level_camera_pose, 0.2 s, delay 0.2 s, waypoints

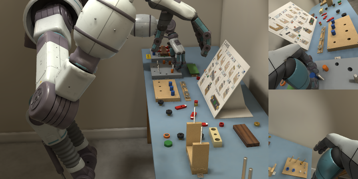R 120 344 1015, 1 100 1, 97 -1 -24, 119, tips 21 -14 152, 30 130 154, 6 130 155. L 236 840 2129, -1 100 0, -52 0 85, 10, tips 21 -42 153, 34 -71 155, 9 -73 155. Base. Camera 1696, -1 42 91, 100 3 0
R530586504501600501597499476119t500500500i500500500m500500500 L559710782499600500448500585010t500500500i500500500m500500500 B500500500

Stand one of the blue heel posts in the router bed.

R530586504500600500597500476119 L559712782499600500448499585000t500493499i499503499m500503499
